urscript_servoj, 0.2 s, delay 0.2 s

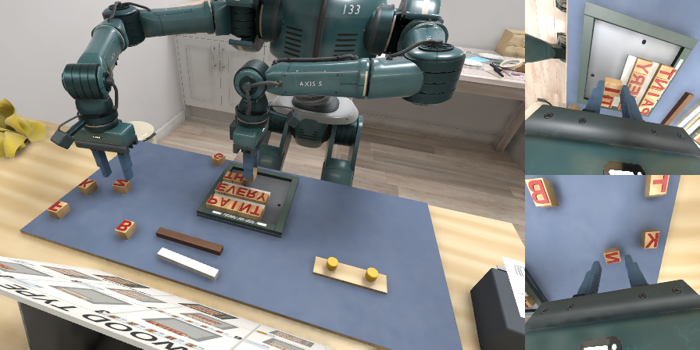R joints 83 60 -91 87 -94 83 19, 496 -369 842, 0 -1 -100, 15 -99 1, 42. L joints 89 0 -98 88 89 -82 0, 391 -85 853, 0 0 -100, 100 3 0, 29. Torso joints 335. Base. Camera 894 75 1248, -76 -20 -61, -29 96 5
servoj([1.4465, 1.0392, -1.5822, 1.5146, -1.6376, 1.4570, 0.3330]) # right
rq_move(157) # right
servoj([1.5596, 0.0069, -1.7114, 1.5409, 1.5596, -1.4319, -0.0049]) # left
rq_move(187) # left
set_torso([0.335])
set_base([0.000, 0.000, 0.0000])

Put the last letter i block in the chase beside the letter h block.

servoj([1.5552, -0.0015, -1.7104, 1.5405, 1.5568, -1.4297, -0.0286]) # left
rq_move(201) # left
set_base([0.000, 0.000, 0.0001])
